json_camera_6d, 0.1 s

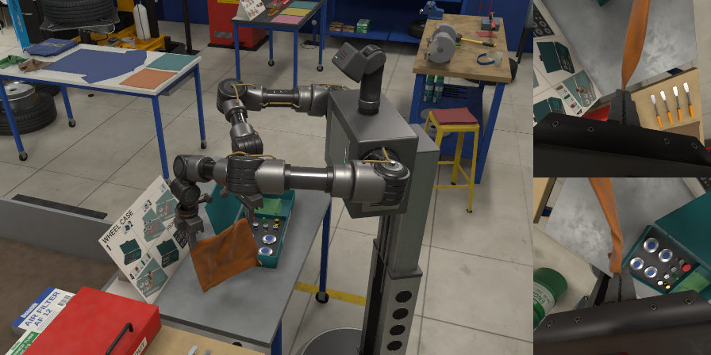R -59 146 1744, 1 84 54, -56 -44 70, 2. L -243 215 1642, 2 84 54, 55 44 -70, 2. Base. Camera 2168, -2 -84 -54
{"right": {"position": [-0.059, 0.146, 1.744], "rotation": [-0.831, 0.312, -0.460, -0.555, -0.445, 0.703], "gripper": 0.002}, "left": {"position": [-0.243, 0.215, 1.642], "rotation": [0.832, -0.314, 0.457, 0.554, 0.443, -0.705], "gripper": 0.002}, "base": [0.000, 0.000, 0.000]}

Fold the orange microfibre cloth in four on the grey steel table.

{"right": {"position": [-0.057, 0.147, 1.742], "rotation": [-0.832, 0.311, -0.460, -0.555, -0.445, 0.703], "gripper": 0.003}, "left": {"position": [-0.241, 0.216, 1.640], "rotation": [0.832, -0.315, 0.458, 0.555, 0.443, -0.704], "gripper": 0.003}, "base": [0.000, 0.000, 0.000]}
